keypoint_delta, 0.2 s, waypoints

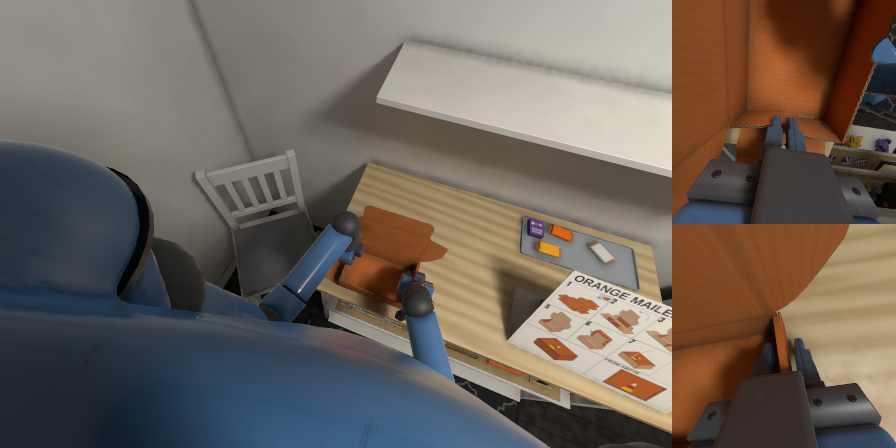R 258 863 284, 23 78 59, 93 0 -36, 30. L 46 832 337, 9 100 -2, -39 2 -92, 10. Base. Camera 900, 0 87 49, 100 0 0

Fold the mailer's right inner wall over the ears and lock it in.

R501502501499500500499499500 L496503501495498491499500501 B500500500
